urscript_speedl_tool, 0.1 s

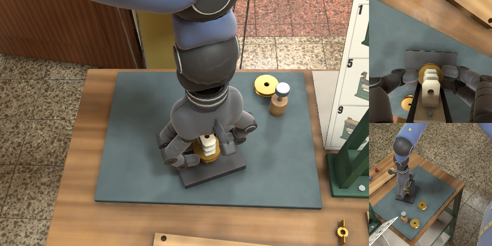R 2 591 292, -1 100 0, -95 -1 -31, 42, tips 0 -34 159, 15 30 160, -15 31 160. Camera 642, -6 86 51, 100 7 0

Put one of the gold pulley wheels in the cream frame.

speedl(in_tool([0.004, 0.001, 0.006, 0.00, 0.00, 0.00]), a=5)
rq_move(209)
set_thumb([0.000, -0.023, 0.000])
set_index([0.000, 0.018, 0.011])
set_middle([0.000, 0.011, 0.008])
